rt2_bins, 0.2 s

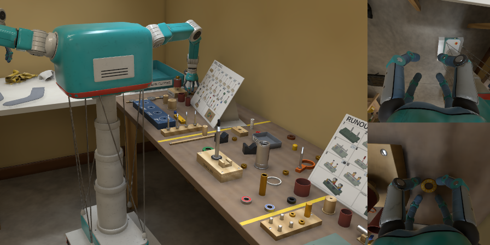R 299 -697 21, 1 1 -100, -75 -66 -1, 43, tips 0 -29 124, 28 0 123, 0 28 123, -28 0 123. L 349 393 327, 1 0 -100, 72 -70 1, 50, tips 0 32 123, 32 0 123, 0 -31 123, -32 0 123. Base. Camera -1688 622 771, 78 -50 -38, -53 -85 3

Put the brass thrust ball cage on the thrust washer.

0 128 128 121 128 128 128 167 128 128 128 128 128 128 128 128 128 128 128 128 128 128 128 128 128 128 154 128 128 128 128 128 128 128 128 128 128 128 128 128 128 128
